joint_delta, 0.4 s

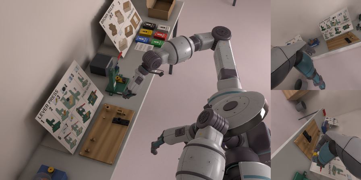R joints 102 94 -61 128 96 -43 -53, 628 -394 103, 56 -16 -81, 28 96 0, 4, tips 22 41 153, 25 74 155, 9 56 79. L joints 161 45 -63 141 110 -107 99, 391 88 346, 0 0 -100, -100 0 0, 119, tips 21 14 152, 30 -130 154, 6 -130 154. Torso joints 278. Base. Camera 497 734 1460, 4 -65 -76, -100 -6 -1

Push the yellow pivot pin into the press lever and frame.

R586527485417611419388496t501509497i501490497m500499501 L499500499501499500500500 B500500500
